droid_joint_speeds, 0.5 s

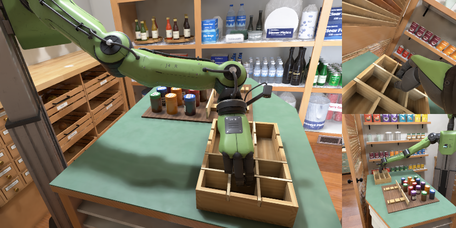R joints 30 52 36 -80 101, 341 -750 948, 2 -16 -99, -67 -74 10, 0, tips 16 39 124, 23 54 126, 5 53 125, -10 41 58. Torso joints 813. Base. Camera 63 -989 1293, 39 80 -46, 87 -48 -8

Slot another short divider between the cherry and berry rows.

[-0.01, 0.00, 0.01, -0.01, 0.00, 0.87, -0.006, -0.048, 0.013, 0.004, 0.035, 0.007, 0.001, 0.033, 0.008, 0.000, 0.000, 0.002, 0.000, 0.000, 0.000, 0.000]
